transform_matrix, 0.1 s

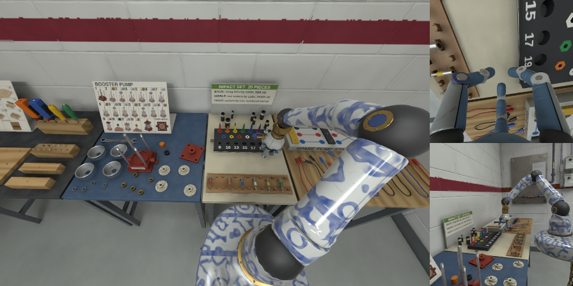R 490 -97 76, 7 4 -100, 79 -61 3, 28, tips 0 -22 146, 19 11 146, -19 11 146. Base. Camera 16 153 728, 63 2 -78, 3 -100 0
matrix: 0.605 0.793 0.069 0.490 0.793 -0.608 0.041 -0.097 0.074 0.030 -0.997 0.076; gripper: 0.028; thumb: 0.000 -0.022 0.146; index: 0.019 0.011 0.146; middle: -0.019 0.011 0.146
base: 0.000 0.000 0.000

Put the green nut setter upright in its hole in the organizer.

matrix: 0.530 0.844 -0.080 0.469 0.848 -0.528 0.044 -0.108 -0.005 -0.091 -0.996 0.075
